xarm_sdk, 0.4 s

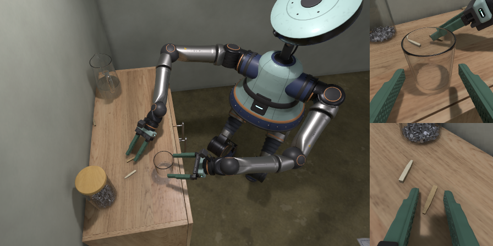R 674 -330 23, 82 -2 -58, -3 -100 0, 37. L 620 -148 57, 38 -85 -37, -91 -41 0, 80. Camera 938 129 917, -49 -34 -80, -59 81 1
right.set_servo_cartesian([673.8, -329.8, 23.2, -179.6, -54.9, -2.3])
right.set_gripper_position(389)
left.set_servo_cartesian([619.8, -148.4, 56.6, -179.8, -68.4, -66.0])
left.set_gripper_position(850)

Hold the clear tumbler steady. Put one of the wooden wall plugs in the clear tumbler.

right.set_servo_cartesian([683.3, -330.3, 16.7, -179.5, -55.0, -2.3])
left.set_servo_cartesian([635.1, -180.9, 38.9, -179.6, -68.3, -66.1])
